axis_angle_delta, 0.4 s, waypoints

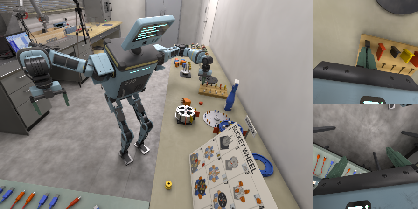R 274 -577 240, 0 0 -100, 0 100 0, 110. L 320 598 45, 1 0 -100, 85 53 1, 3. Base. Camera 1066 -606 708, -62 54 -57, 64 77 3

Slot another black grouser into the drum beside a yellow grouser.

right position: 0.0 0.0 0.0
left position: 1.1 -2.3 7.4; rotation: 0.00 -0.01 1.00 9.2; gripper: 0.0
base: 0.0 0.0 0.0
